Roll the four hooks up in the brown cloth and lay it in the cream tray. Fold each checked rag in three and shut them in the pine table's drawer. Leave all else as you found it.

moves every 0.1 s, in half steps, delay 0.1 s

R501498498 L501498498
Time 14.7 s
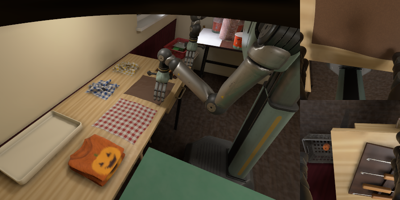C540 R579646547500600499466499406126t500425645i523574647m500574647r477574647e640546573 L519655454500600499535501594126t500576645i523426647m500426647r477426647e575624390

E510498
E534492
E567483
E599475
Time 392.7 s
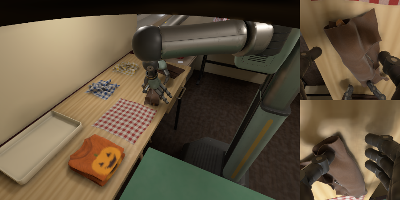C540 R520659491510594466593479469045t500468645i523530647m500530647r477531647e571548539 L505652442509597521413498550085t500552645i523398629m500450647r477398629e499544364

L499498466501476497500t500495500m500504500
L498496469502476499500t500497500m500504500
L500500468499476498500t500495500m500504500
L498496473499476498500t500493500m500504500
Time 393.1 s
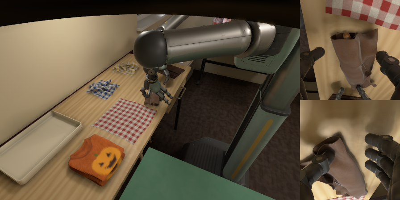C540 R520659491509594467593479469045t500468645i523530647m500530647r477531647e571548539 L504652435507597523405499532077t500549645i523398629m500454647r477398629e501545355

L498496478500474500500t500490500m500505500
Rt500498500 L500498481502476499500
L500498484501478497500t500499500m500505500
Lt500498500m500504500
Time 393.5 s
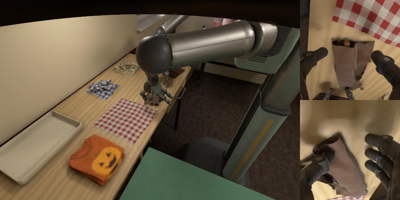C540 R520659491509594467593480469045t500468645i523530647m500530647r477531647e571548539 L504651430503597524401500514064t500541645i523398629m500459647r477398629e503545348

Lt500498500
Lt500500499m500501500
Lt500499500m500501500
L502498499t500495500i500502502m500508499r500502502
Lt500498500i500499500m500501499r500499500
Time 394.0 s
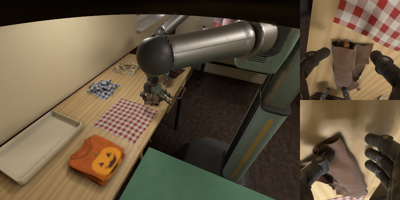C540 R520659491509594467593479469045t500468645i523530647m500530647r477531647e571548539 L504651430503597524401500511060t500540645i523398629m500462647r477398629e503546347

Lt500499500
Lt500499500m500500501
L503502501504496500500m500502500
L504506500511492498500t500496500i500502502m500508500r500501500
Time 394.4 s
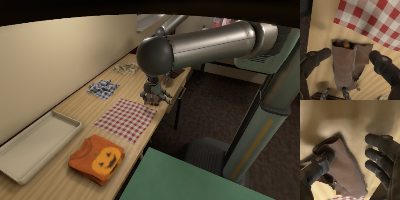C540 R520659491510594467593479469045t500468645i523530647m500530647r477531647e571548539 L504651429503597524401500511056t500538645i523397629m500464646r477398630e503546347

R503500498t500499501 L506512499514490496500t500498500i500501500m500501500r500499499
L506514499514490496500t500495500m500503500
L506516499514488496500t500495500m500504500
L507516500517488497500t500495500m500505500
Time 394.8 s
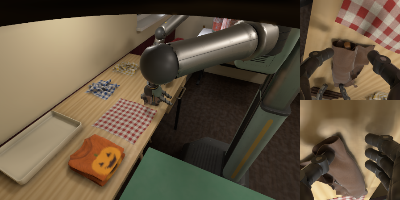C540 R520659491510594467593479469045t500467645i523530647m500530647r477531647e571548539 L504654430503594533400502505050t500536645i523399631m500468647r477400632e506549341

L508516502517490497500t500495500m500505500
L505514501514490496500t500495500m500505500
L504512502510492497500t500495500m500505500
L504510502t500495500m500504500
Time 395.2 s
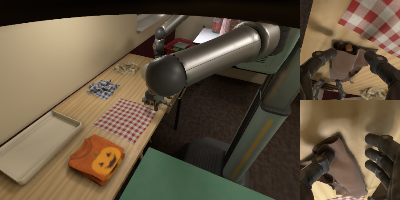C540 R520659491509594467593479469045t500468645i523530647m500530647r477531647e571548539 L505657430502590544400504496039t500530645i523402633m500474647r477399631e509553335

Rt500499500 L504510502t500495500m500503500
L504510502t500497499i500496496m500504499
L504508502t500499500m500501500
L504506502t500497500m500502500
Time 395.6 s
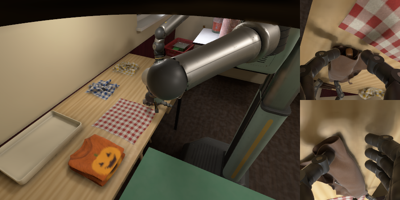C540 R520659491509594467593479469045t500468645i523530647m500530647r477531647e571548539 L506660430502589545400505495030t500525645i523402633m500478646r477399631e510555335

L504506502t500498500m500502500
L504506502t500501500i500495496m500499500
Lt500498500m500501500
Lt500497499i500496496m500505499
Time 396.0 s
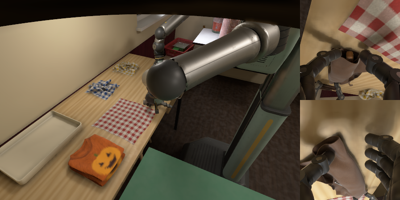C540 R520659491510594467593479469045t500468645i523530647m500530647r477531647e571548539 L506662431502589545400505495026t500524645i523402633m500480646r477399631e510556335

Lt500500501i500497497m500499500
Lt500499500m500501500
Li500496496m500498501r500497498
Li500496496
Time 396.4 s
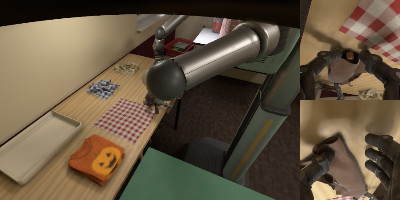C540 R520659491510594467593479469045t500468645i523530647m500530647r477531647e571548539 L506662431502589545400505495025t500523645i523401632m500480646r477399631e510556335

Li500497497r500498498
L501500502m500501500r500499499
L502502503500498500500t500496499i500498498m500506498r500501501
L503502505500496500500t500498500i500496497m500502500r500500501
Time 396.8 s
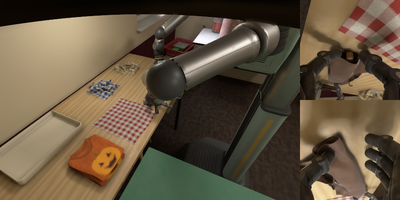C540 R520659491510594467593479469045t500468645i523530647m500530647r477531647e571548539 L506662431502589545400505495025t500523645i523401632m500480647r477397629e509556335

L501500506501494502500
L502500503t500497499i500497497m500505499r500501501
Lt500499500i500498498m500501500r500501500
L501498502m500503499
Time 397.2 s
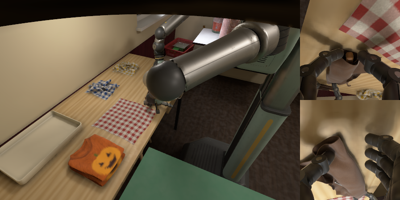C540 R520659491510594467593479469045t500468645i523530647m500530647r477531647e571548539 L506662432500589546400505492017t500520644i523398630m500485646r477399631e510557336

Rt500499500 L502498503t500495499i500502502m500507498r500501500
Rt500500501 L501498506t500500501i500499500m500499501r500497497
Rt500500501 L502498508t500499500m500501500e492496514
L501498509t500501501m500496502
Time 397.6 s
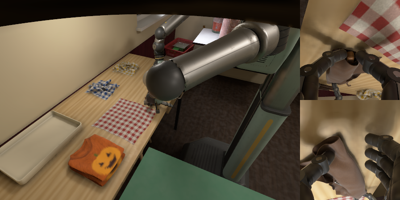C540 R520659491510594467593479469045t500468645i523530647m500530647r477531647e571548539 L506662433501589546400505492013t500518644i523398630m500487646r477403634e509557336

Rt500499500 L501498509m500497501
Rt500499500 L501498506r500498498
L501498506r500498498
hold
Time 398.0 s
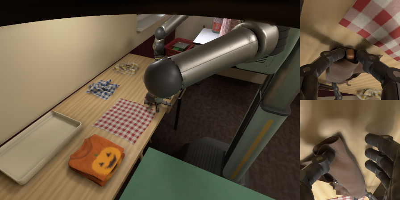C540 R520659491509594467593479469045t500468645i523530647m500530647r477531647e571548539 L506662434501589546400505492017t500519645i523398630m500484647r477403634e508556339

Lr500495495
L503500501
Rt500499500
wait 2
L502498503t500499500
hold
L500498504
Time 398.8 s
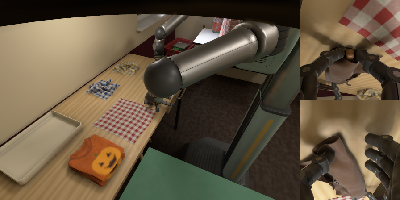C540 R520659491510594467593479469045t500468645i523530647m500530647r477531647e571548539 L506662435501589546400505492017t500518645i523398630m500484647r477402633e508557339

L501498506
hold
L502498503
Lt500498500m500502500
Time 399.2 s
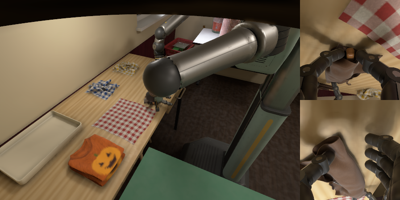C540 R520659491510594467593479469045t500468645i523530647m500530647r477531647e571548539 L506662436501589546400505492016t500518645i523398630m500484647r477402633e507557340

Lt500496499m500506498
Lt500489496i500502501m500517493r500498498
Lt500483492i500505504m500526487r500501501
Lt500482492i500508506m500525487r500504503
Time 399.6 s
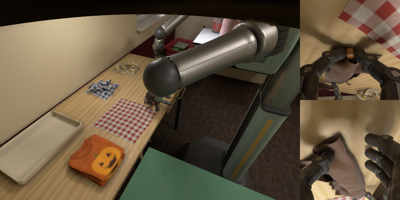C540 R520659491510594467593479469045t500468645i523530647m500530647r477531647e571548539 L506662436501589546400505492008t500514644i523400632m500489645r477403634e507557340

Li500506505r500505504
Lt500484493i500504503r500505504
Lr500505504
Li500501500
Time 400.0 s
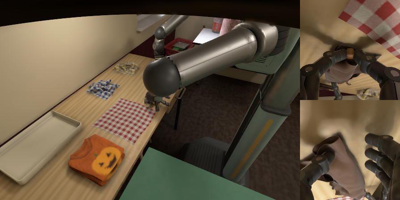C540 R520659491510594467593479469045t500468645i523530647m500530647r477531647e571548539 L506662436500589546400505492006t500513644i523410639m500489645r477408638e507557340

hold
hold
hold
hold
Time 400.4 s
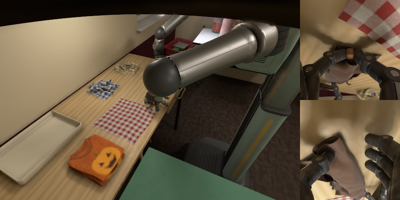C540 R520659491510594467593479469045t500468645i523530647m500530647r477531647e571548539 L506662436500589546400505492006t500513644i523415642m500489645r477412641e507557340

hold
L501498497
L501496495
L503496494
L502496492
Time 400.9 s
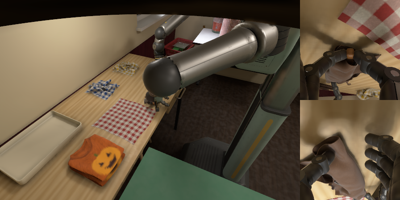C540 R520659491510594467593479469045t500468645i523530647m500530647r477531647e571548539 L506662435500589546400505492006t500513644i523416643m500489645r477413641e508556339

L500496493
L500496493
L500496493
L502498492
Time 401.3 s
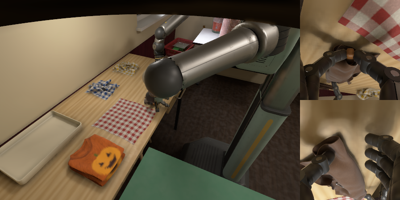C540 R520659491510594467593479469045t500468645i523530647m500530647r477531647e571548539 L506662434500589546400505492006t500513644i523416643m500489645r477413641e509556337

L501498490
L501498490
L501498490
L501498490
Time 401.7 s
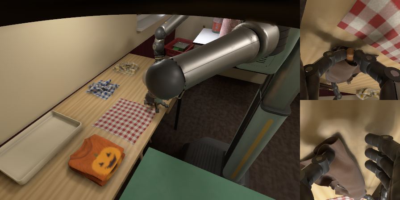C540 R520659491510594466593479469045t500468645i523530647m500530647r477531647e571548539 L505661432501589546400505492006t500513644i523416643m500489645r477413641e509556336

L500498488
L500498488
L501496490
L502498492
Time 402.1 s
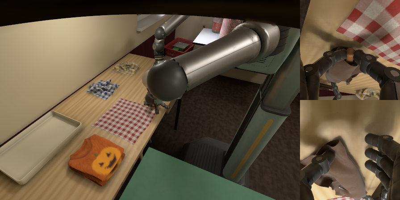C540 R520659491510594466593479469045t500468645i523530647m500530647r477531647e571548539 L505661430501589546400505492006t500513644i523416643m500489645r477413641e510555334

L502498492
L502498492
L500498493
L500498493
